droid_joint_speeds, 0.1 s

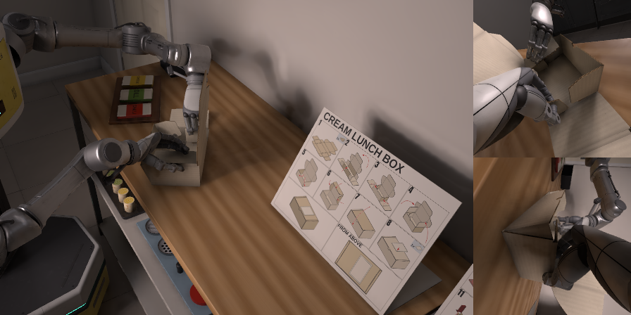R joints 41 54 -49 123 34 -35 -31, 665 -110 73, 85 11 -52, -9 99 8, 52, tips 15 26 133, 15 101 133, 4 86 135, -11 82 131. L joints 64 44 -49 94 94 -71 -29, 665 85 43, 1 0 -100, -8 100 0, 0, tips 18 -43 121, 20 -56 123, 7 -49 68, -11 -46 60. Torso joints 579. Base. Camera 928 -1182 920, -8 79 -60, 99 10 0

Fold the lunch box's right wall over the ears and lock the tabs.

[0.00, 0.00, 0.00, 0.00, 0.00, 0.00, 0.00, 0.64, -0.009, -0.120, 0.029, 0.004, 0.062, 0.010, -0.003, 0.033, 0.002, 0.000, 0.000, 0.000, 0.00, 0.00, 0.00, 0.00, 0.00, 0.00, 0.00, 1.00, 0.000, 0.000, 0.000, 0.000, 0.000, 0.000, 0.000, 0.000, 0.000, 0.000, 0.000, 0.000, 0.000, 0.000, 0.000, 0.00]
